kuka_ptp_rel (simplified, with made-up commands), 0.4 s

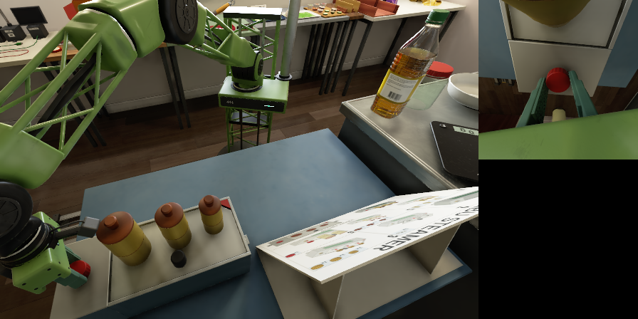R joints 9 55 54 0 71 -149, 1090 -159 1043, 0 0 -100, 64 77 0, 38. Torso joints 652. Base. Camera 1161 184 1508, -68 -14 -72, -20 98 -1

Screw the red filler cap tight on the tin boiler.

PTP_REL {A1 0.01, A2 0.03, A3 -0.03, A4 0.07, A5 0.04, A6 35.38}
GRIP(31.6)
